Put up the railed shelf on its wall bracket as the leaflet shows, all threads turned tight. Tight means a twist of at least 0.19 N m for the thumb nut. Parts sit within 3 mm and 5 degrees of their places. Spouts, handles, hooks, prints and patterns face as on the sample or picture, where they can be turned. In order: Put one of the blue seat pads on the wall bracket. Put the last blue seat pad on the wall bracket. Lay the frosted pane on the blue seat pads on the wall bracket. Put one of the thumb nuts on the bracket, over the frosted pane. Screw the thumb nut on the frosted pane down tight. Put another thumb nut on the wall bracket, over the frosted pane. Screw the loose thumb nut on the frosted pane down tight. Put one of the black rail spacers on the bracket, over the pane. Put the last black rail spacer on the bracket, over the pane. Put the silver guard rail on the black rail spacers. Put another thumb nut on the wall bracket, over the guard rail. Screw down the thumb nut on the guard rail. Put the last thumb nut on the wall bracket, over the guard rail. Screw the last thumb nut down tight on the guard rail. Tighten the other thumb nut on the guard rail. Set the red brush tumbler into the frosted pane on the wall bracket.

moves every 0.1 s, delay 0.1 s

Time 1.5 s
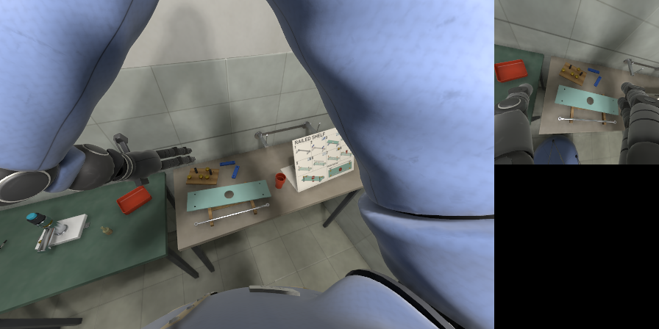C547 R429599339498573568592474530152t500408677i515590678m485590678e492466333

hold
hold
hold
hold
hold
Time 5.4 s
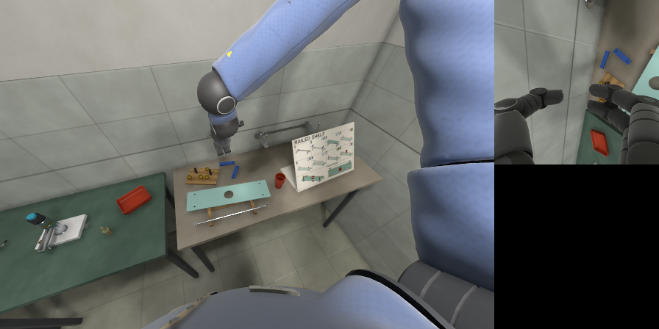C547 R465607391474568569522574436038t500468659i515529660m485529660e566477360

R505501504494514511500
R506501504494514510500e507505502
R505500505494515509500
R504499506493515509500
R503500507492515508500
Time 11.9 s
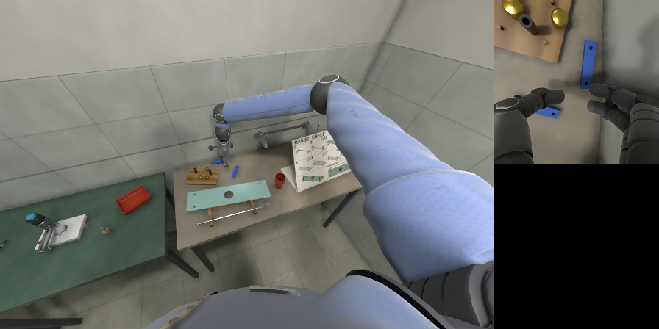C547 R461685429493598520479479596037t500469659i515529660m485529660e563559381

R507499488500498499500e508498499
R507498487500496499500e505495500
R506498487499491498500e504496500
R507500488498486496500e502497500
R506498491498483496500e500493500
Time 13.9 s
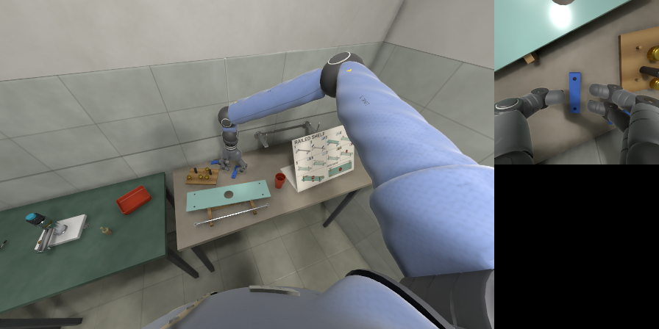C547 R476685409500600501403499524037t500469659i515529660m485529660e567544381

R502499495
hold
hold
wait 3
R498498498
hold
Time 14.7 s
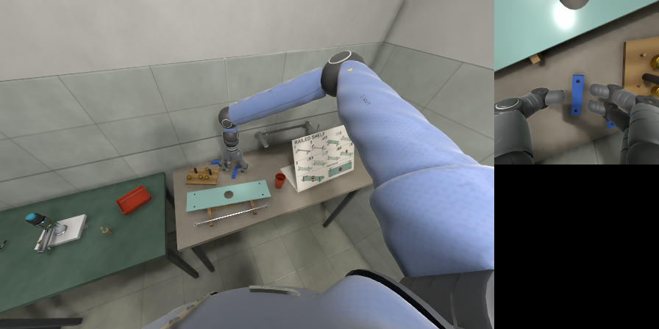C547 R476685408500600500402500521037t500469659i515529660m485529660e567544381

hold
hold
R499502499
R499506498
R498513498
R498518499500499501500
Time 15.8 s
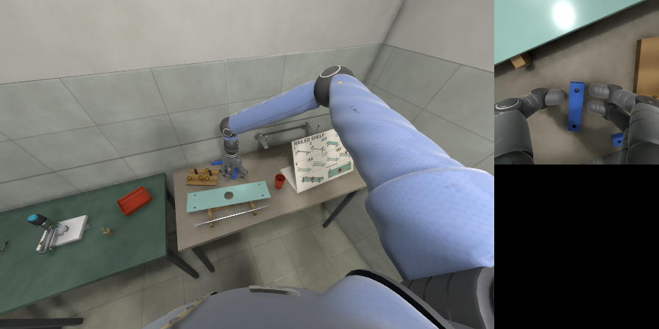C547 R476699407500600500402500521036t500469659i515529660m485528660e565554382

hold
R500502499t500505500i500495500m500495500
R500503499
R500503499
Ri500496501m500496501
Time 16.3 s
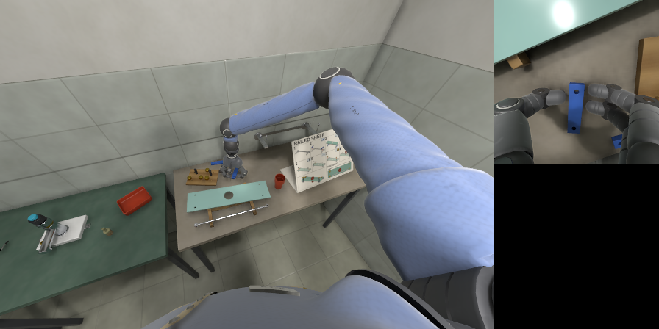C547 R475699408500600500402500521031t500472658i515526659m485526659e564554382

Rt500502501i500496501m500496501
Rt500502501i500496501m500496501
Rt500503501i500496501m500496501
Rt500504500i500495500m500496500
Rt500504500i500495500m500495500
Rt500499500i500500501m500500501
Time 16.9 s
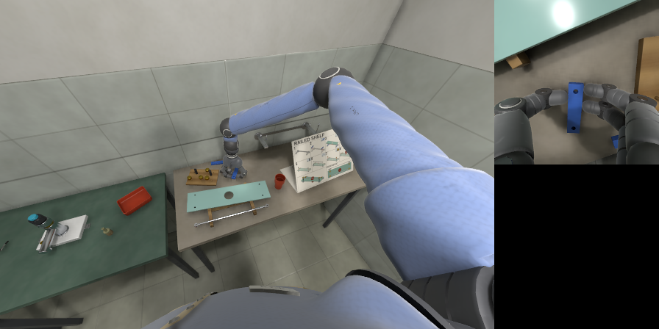C547 R475699408500600500402500521021t500475658i515518660m485519660e564554382

Rt500504499i500497499m500497499
Rt500509496i500494497m500493497
Rt500513494i500491495m500491495
Ri500491496m500491496
R501501498t500512495i500490496m500490496
R501497499
R501490499
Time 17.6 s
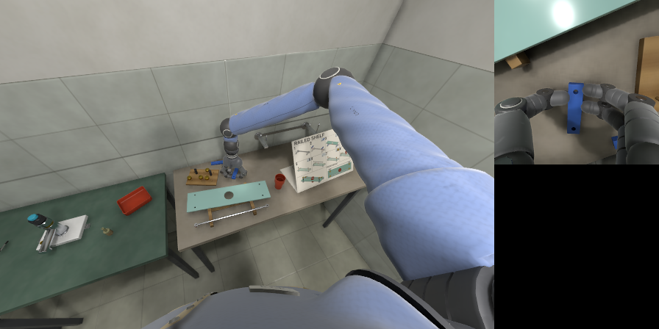C547 R475699408500600500402500521018t500478657i515518659m485518659e565554382

R503479501
R507468505500498500500
R512460510500494500500e512472498
R517456514500490500500e513467497
R520455517500488500500e517466495
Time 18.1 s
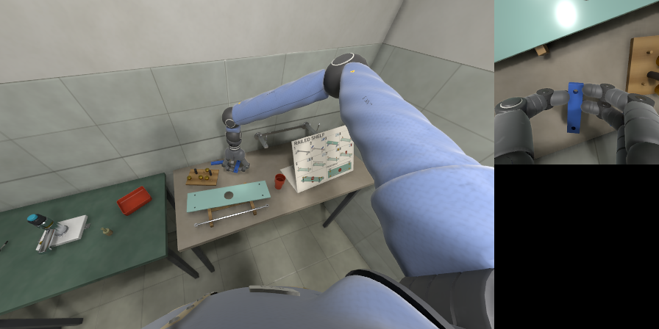C547 R480684411499600500401499515018t500477658i515518659m485518659e570545381

R523457519501487499500
R526459521501487499500
R526458523500487500500
R527460523500487500500e516472492
R528461523501487499500
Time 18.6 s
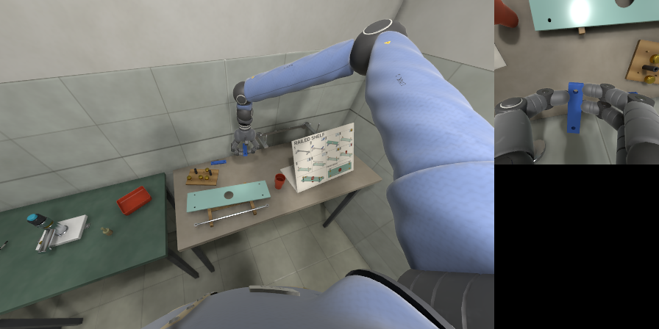C547 R493661423499600501401499490018t500477658i515518659m485518659e581527377

R528463524501487499500
R528467523500487499500
R525472521500490499500
R520478518501493499500
R514486512501496500500
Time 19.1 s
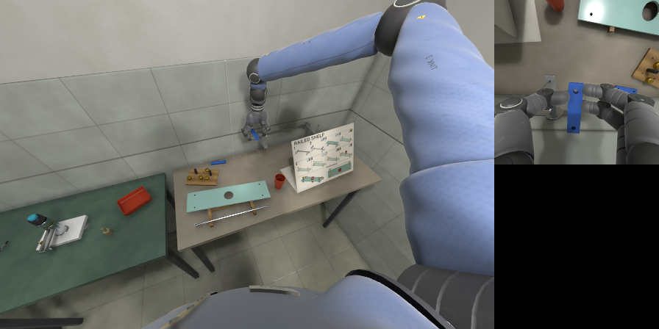C547 R509644437499600502406500467018t500477658i515518659m485518659e589513372

R508491506e500496499
R503495502500500499500
hold
R499499499
hold
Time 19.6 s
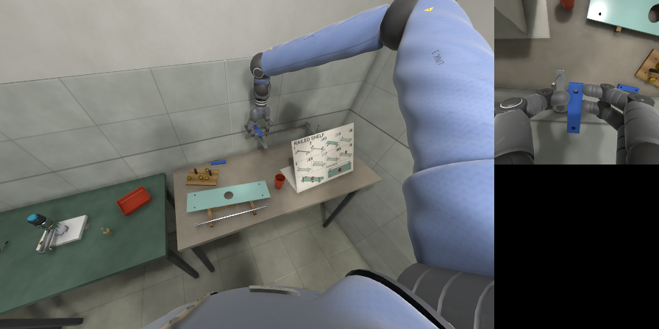C547 R512641439500600502406500466018t500477658i515518659m485518659e589511371

R500499499
R504498500
R509499502
R516499505501500501500
R520500507e518512498
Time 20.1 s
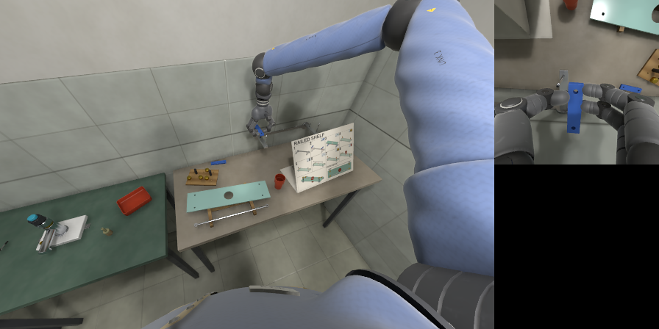C547 R515642441500600502406500466018t500477658i515518659m485518659e591511371

R519501506e515516500
R513503503e510516501
R505505501
R500506500
R498506499
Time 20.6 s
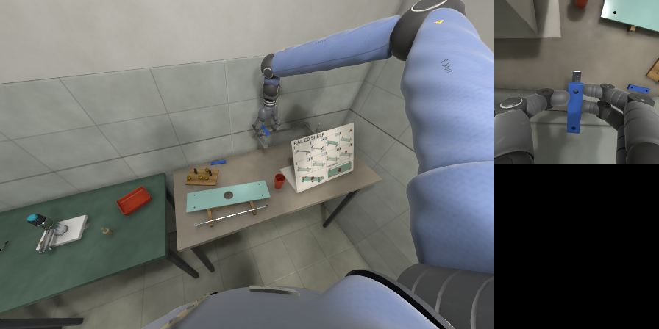C547 R522644443499600503406500466018t500477658i515518659m485518659e597516370

R499505498
hold
hold
hold
R499504499
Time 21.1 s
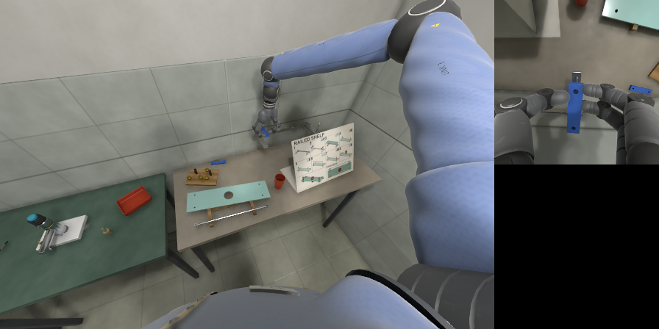C547 R522646443499600503406500466018t500477658i515518659m485518659e598518371

R499509499
R499515499501500499500
R499518500
R499517499
R499514499
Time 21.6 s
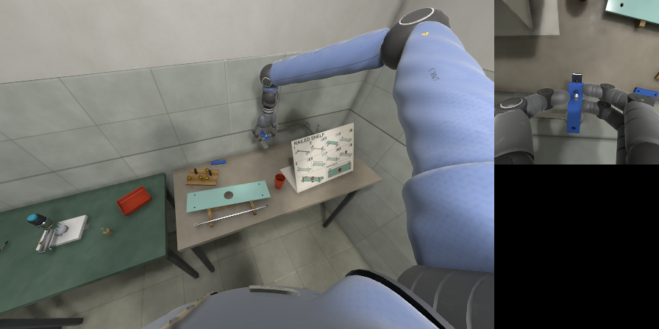C547 R522655444500600503406501466018t500477658i515518659m485518659e596523372

R499510499
R500508498
R500509498e495506503
R499510499
R499510499
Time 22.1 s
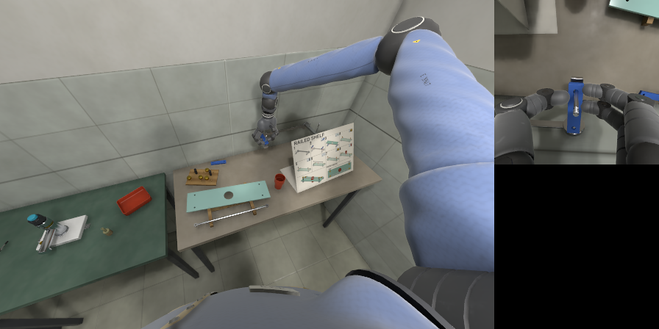C547 R522661444500600503406501466018t500477658i515518659m485518659e595526374

R499508499
R499503500
hold
hold
Rt500509495i500493497m500492497
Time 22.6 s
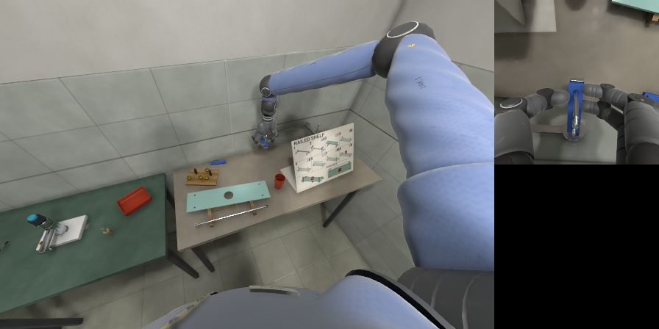C547 R522664444500600504406501466018t500477658i515518659m485518659e595528374

Rt500503498i500497499m500497499
Rt500499500i500501500m500501500
Rt500498500i500502500m500502500
R500499498t500497500i500503500m500503500
Rt500496500i500504500m500504500
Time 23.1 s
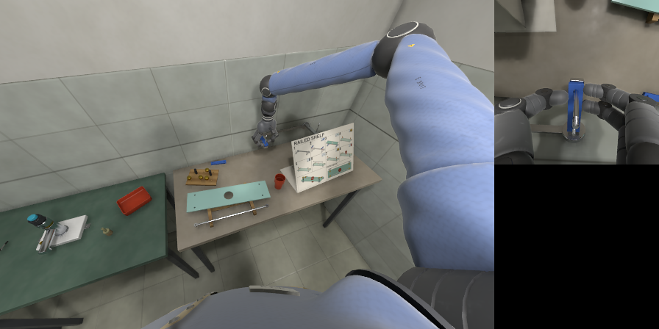C547 R522664444500600504406501466023t500475658i515520659m485520660e595528374

Rt500492500i500510500m500510499
Rt500495501i500508501m500508500
hold
hold
R499498499t500501500
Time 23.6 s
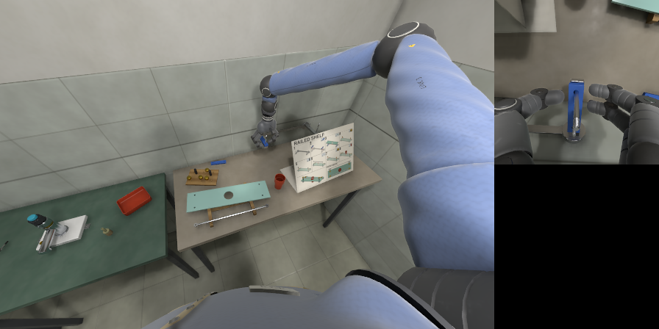C547 R522664444500600504406501466038t500469659i515529660m485529660e595528374

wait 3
R499498499
R499494499
R499489499
R499481499
R499473500
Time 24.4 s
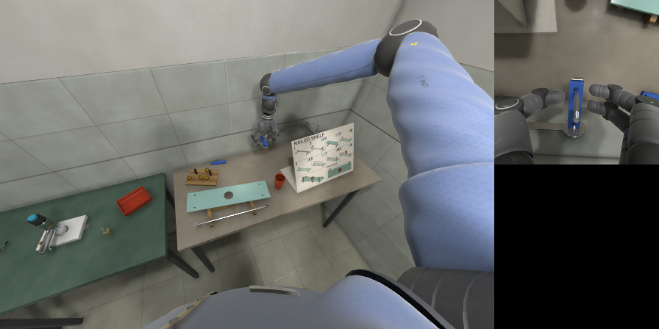C547 R522661444500600504406501466037t500470659i515529660m485529660e595527373

R499465501
R499461501e499481496
R499463501e498481496
R499470501499500500500e496487498
R499479501
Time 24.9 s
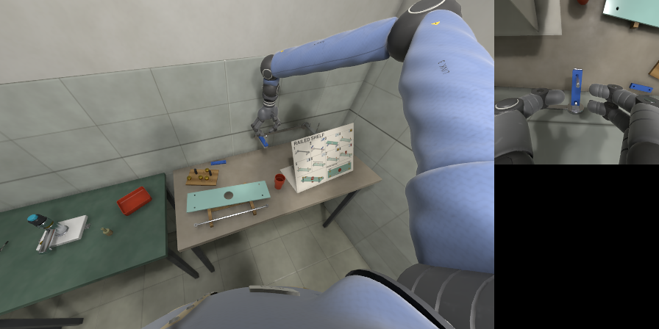C547 R522643445499600504406501466037t500470659i515529660m485529660e597517371

R499486501
hold
hold
R499498498
hold
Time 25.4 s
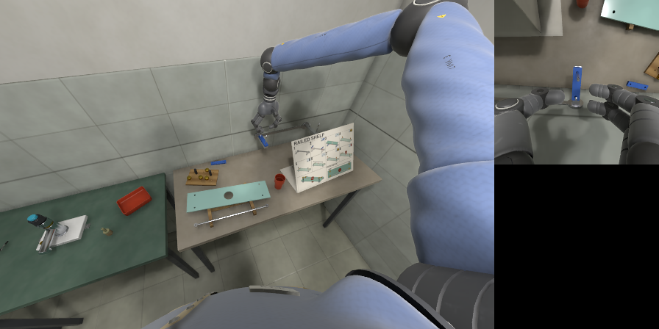C547 R522638446499600503406500466037t500470659i515529660m485529660e597514370

hold
hold
R494500498t500493502i500508504m500508504
R487502497t500490510i500517517m500517517
R477505494t500478517i500524517m500524517
R469507491t500472515i500521511m500521511
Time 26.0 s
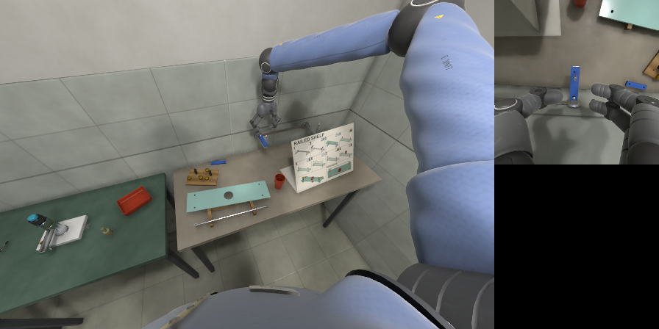C547 R518639445499600503406500466056t500462665i515541671m485541671e593515371

R461511486501500500500t500476508i500520503m500520504e477509509
R456515481i500514501e475510509
R455519478501500500500e474515510
R455520478502501501500t500497499e475517510
R455522479t500498500e472519510
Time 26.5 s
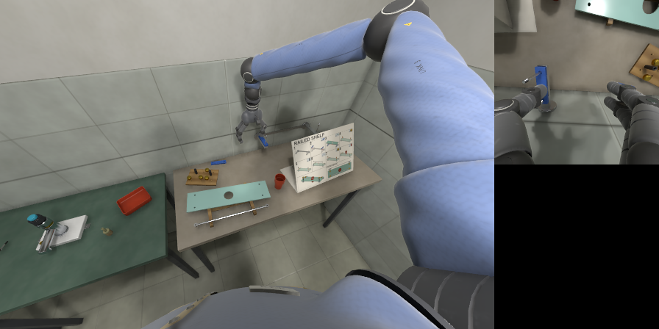C547 R499647437499600504406501466107t500435677i515565678m485564678e583518375

R455524482e470519509
R454526486502501501500
R453526490
R454527494
R455529499502500501500e457526506
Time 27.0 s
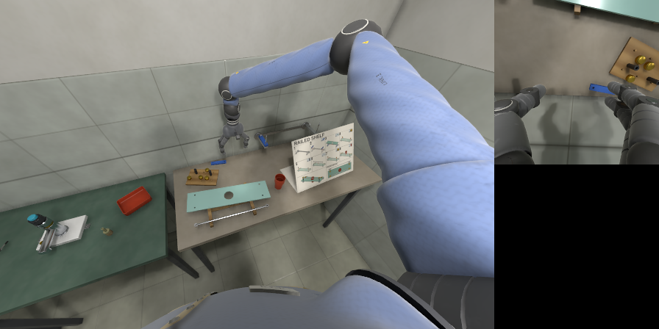C547 R472662428498600507405501468110t500433676i515565678m485565678e561531380

R457531504e456527504
R460531507502501501500e457528502
R468530509e465530501
R478526508e472527499
R488519505502500500500
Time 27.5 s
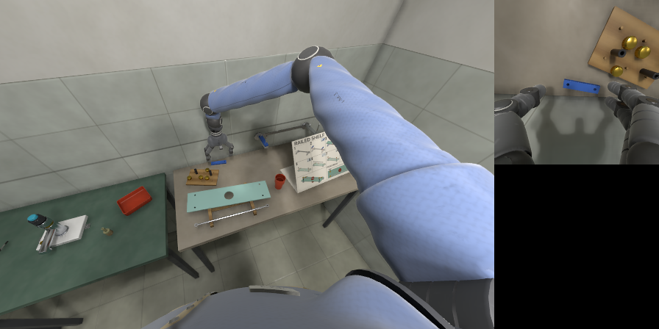C547 R453679431498600508405500468110t500433676i515565678m485565678e543543381

R495513502
R498502501
R500501499
hold
hold
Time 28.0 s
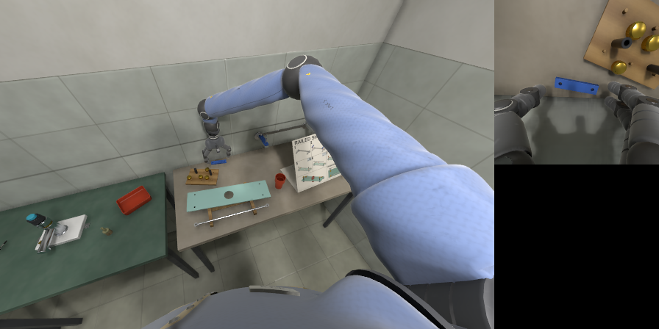C547 R449684433498600510405501468110t500433676i515565678m485565678e538546381

R499504499
R499509499500501501500
R500515499
R501518499
R499515499
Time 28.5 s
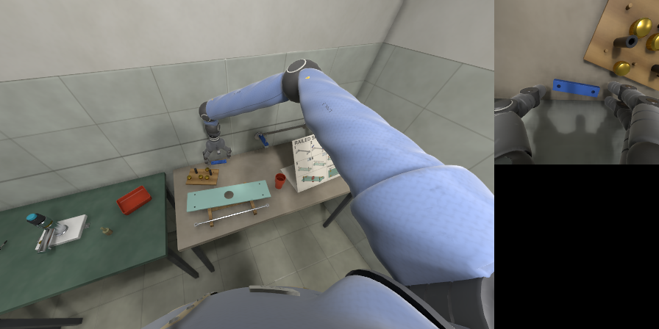C547 R449689433497600509405500469110t500433676i515565678m485565678e538551381

R499510499
R499504499
hold
hold
R499500499t500510500i500491500m500492500
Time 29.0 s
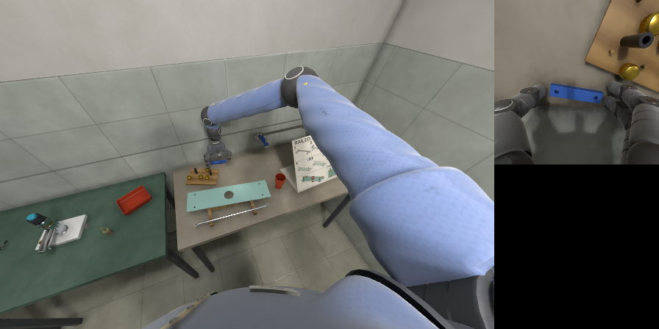C547 R449693433496600509405499469110t500433676i515566678m485565678e538553381

R499499499t500503500i500498500m500499500
Rt500505500i500496500m500497500
Rt500506501i500494501m500496501
Rt500508500i500493501m500494500
hold
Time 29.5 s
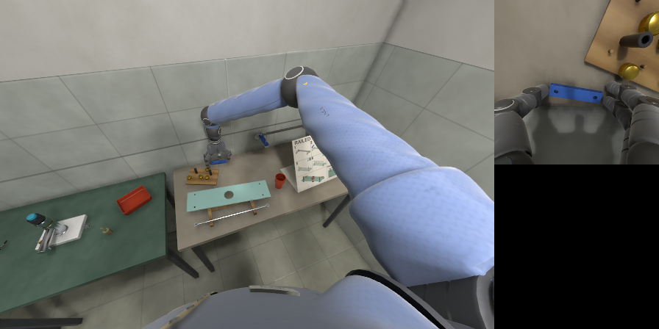C547 R449692433496600509405499469098t500440677i515563678m485560678e538553381

Ri500493501m500496500
Rt500501500i500495500m500497500
Ri500495500m500496500
Rt500502500m500495500
R501499499t500503500
R502497498500502499500i500496500
R502495497500504499500t500504500m500495500
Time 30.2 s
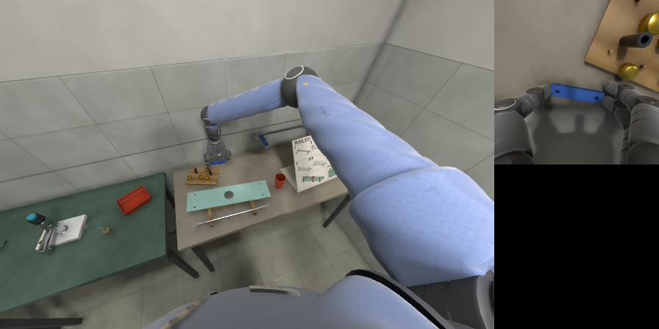C547 R449692433496600509405499470094t500442677i515559678m485559678e538553381

R504495495501508499500i500496500
R508497493501514499500t500504500m500495500e504504501
R510499492500517500500t500504500i500496500m500495500e506506502
R510499492500518500500t500505500i500495500m500494500e507507501
R511499492500519499500
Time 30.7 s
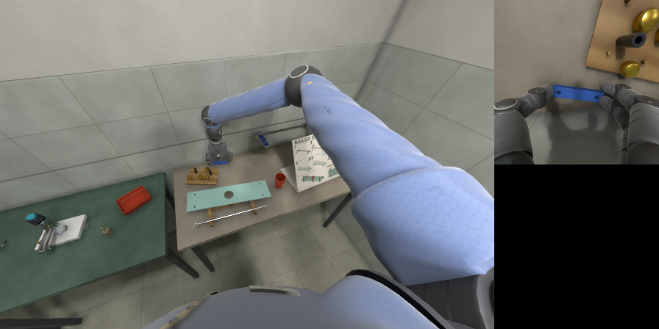C547 R453691430499599510400499492084t500447677i515553678m485554678e543553381

R511500491500519499500t500498500i500501500m500499500
R509500491500517500500t500496500i500502500
R507500493500513500500t500495500
Rt500498500
R500499498
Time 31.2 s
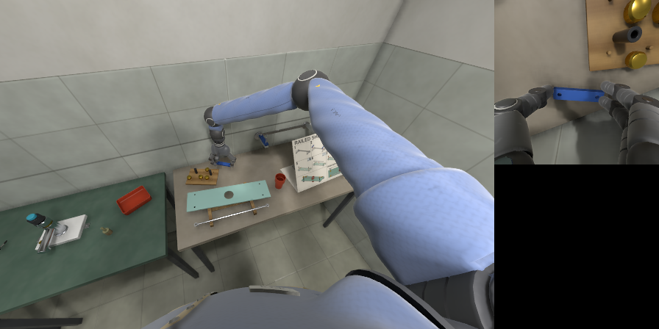C547 R458691427501599511402499521085t500446677i515553678m485553678e548556382

R499499499500500500500
hold
hold
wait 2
R499498499i500499500m500498500
R500495499t500509497i500491495m500490496
